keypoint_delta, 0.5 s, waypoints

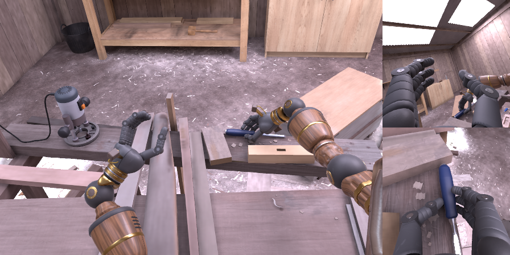R 162 894 984, -66 71 26, 25 -12 96, 22, tips 0 -14 141, 23 18 145, 0 25 146, -23 22 146. L -145 555 668, 65 -52 56, 76 35 -55, 50, tips 0 35 145, 23 -32 146, 0 -32 146, -23 -32 146. Camera 1711, -5 65 76, 100 8 0

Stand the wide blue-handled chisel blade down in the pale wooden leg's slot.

R497497500506500514498504486t500513494i500491498m500481495r500487496 L498500500497498502503502498t500500499i500500500m500500500r500500500
